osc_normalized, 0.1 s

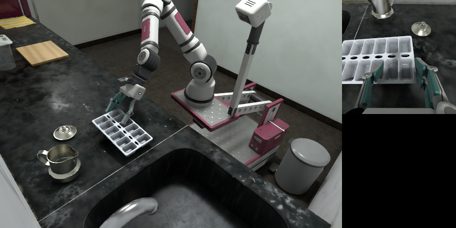R 863 81 56, 64 11 -76, 18 -98 0, 73. Camera 1136 762 659, -48 -61 -63, -82 57 7

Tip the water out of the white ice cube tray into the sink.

[0.000, 0.000, 0.000, 0.000, 0.000, 0.000, -0.08]
